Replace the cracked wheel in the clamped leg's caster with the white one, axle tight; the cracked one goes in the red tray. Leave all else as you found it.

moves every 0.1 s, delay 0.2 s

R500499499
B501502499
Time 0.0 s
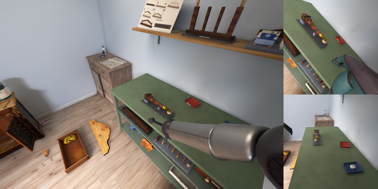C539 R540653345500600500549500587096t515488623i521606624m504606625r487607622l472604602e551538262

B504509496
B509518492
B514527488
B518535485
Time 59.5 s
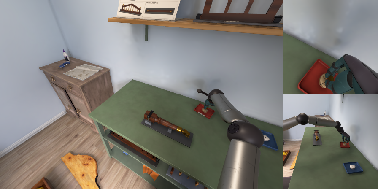C539 R630664413496600503566500575007t515532624i523549624m506560626r490543556l478542551e591593305

hold
Rt500512496i499498499m499490495
Rt500504499i500500499m500496499
R500498498t500499500i500502500m500501500
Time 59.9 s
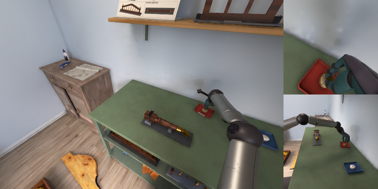C539 R630665413496600503566501575007t515532624i523548624m507560625r490543556l478542551e591593305

Rt500497500i500504500m500503500
R501496498t500495500i500505501m500505500
R503489497500501500500t500483499i502525501m500516499r500498504l501498502
R507480493500503500500t500478500i501532501m500522500r500499503l500499503
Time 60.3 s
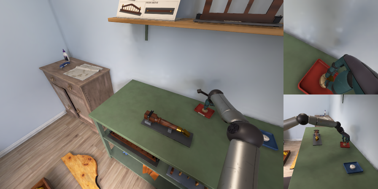C539 R630664413496600503566501575012t515530624i523551624m507563626r490543556l478542551e591593305

R519476482500507500500t500484500m500517499r500498507l501498506
R532478471499510500500m499508500r500499504l500499504
R542484462499512500500
R546489459499513499500r500500502l500500502e516485479
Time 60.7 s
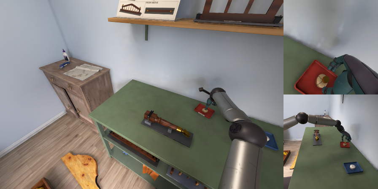C539 R635658409496600503570501572057t515510624i524582625m507584625r490541561l478540555e593587302

R547494458499513499500
R547496458499513499500r500500502
R548498459499513500500r500500502l501500502
R547499459500514500500
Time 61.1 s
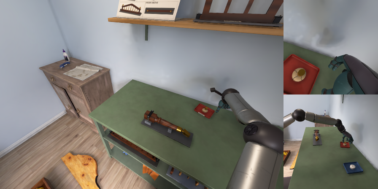C539 R651655395497600502580501560060t515509624i524584625m506584625r490541564l478539558e598582295

R547500458500514499500r500499501
R547501458499513499500r500499501
R547502458499513499500
R547505459499513500500
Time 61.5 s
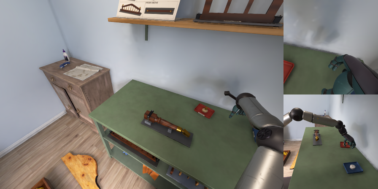C539 R670655379499600502590501543060t515509624i524584625m506584625r490540566l479539560e602580289

R547506459499513499500
R547508459499513499500e518516490
R546510459499513499500
R544513461500513499500
